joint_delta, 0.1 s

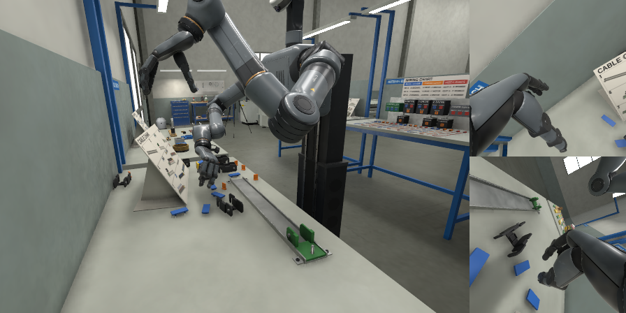R joints 44 47 -78 116 58 -23 -41, 440 78 97, 38 34 -86, -33 92 21, 14, tips 17 25 124, 25 67 125, 6 44 75, -13 40 66. L joints 41 43 -11 129 44 -115 46, 531 202 423, 0 0 -100, -100 0 0, 96, tips 17 13 122, 29 -106 123, 6 -107 125, -18 -107 121. Torso joints 787. Base. Camera 557 852 410, -28 -92 -27, -95 30 -3

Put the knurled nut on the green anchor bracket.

R499500500501498500501499t500500500i500500500m500500500r500500500 L501500500501500499501500 B500500425
